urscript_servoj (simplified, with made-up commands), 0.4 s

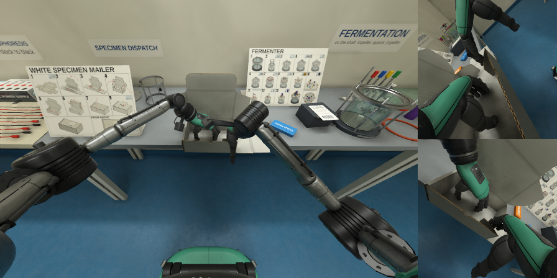R joints 38 24 -39 117 19 -103 46, 469 -85 888, -13 0 -99, 99 -3 -13, 96, tips 15 -13 123, 22 108 123, 4 106 125, -12 107 122, -28 104 102. L joints 70 23 -68 69 90 -62 -54, 568 13 837, 7 -1 -100, -7 100 -1, 58, tips 15 -11 124, 21 -84 125, 4 -84 126, -12 -85 122, -27 -84 111. Torso joints 245. Base. Head 0 40. Camera 135 0 1297, 68 0 -73, 0 -100 0
right: servoj([0.6644, 0.4104, -0.6721, 2.0477, 0.3327, -1.8034, 0.8080])
right: rq_move(0)
right: set_thumb([0.015, -0.013, 0.123])
right: set_index([0.022, 0.108, 0.123])
right: set_middle([0.004, 0.106, 0.125])
right: set_ring([-0.012, 0.107, 0.122])
right: set_little([-0.028, 0.104, 0.102])
left: servoj([1.2169, 0.4098, -1.1885, 1.2003, 1.5734, -1.0876, -0.9375])
left: rq_move(101)
left: set_thumb([0.015, -0.011, 0.124])
left: set_index([0.021, -0.084, 0.125])
left: set_middle([0.004, -0.084, 0.126])
left: set_ring([-0.012, -0.085, 0.122])
left: set_little([-0.027, -0.084, 0.111])
set_torso([0.245])
set_base([0.000, 0.000, 0.0000])
set_head([-0.0004, 0.6981])

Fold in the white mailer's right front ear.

right: servoj([0.6754, 0.3833, -0.6867, 2.0368, 0.3259, -1.8308, 0.8248])
right: set_thumb([0.016, -0.013, 0.123])
right: set_index([0.022, 0.106, 0.124])
right: set_middle([0.004, 0.107, 0.125])
right: set_little([-0.028, 0.105, 0.102])
left: servoj([1.1975, 0.4064, -1.1848, 1.1776, 1.5846, -1.0757, -0.9713])
left: rq_move(100)
left: set_index([0.021, -0.083, 0.126])
left: set_middle([0.004, -0.085, 0.126])
left: set_little([-0.027, -0.088, 0.109])
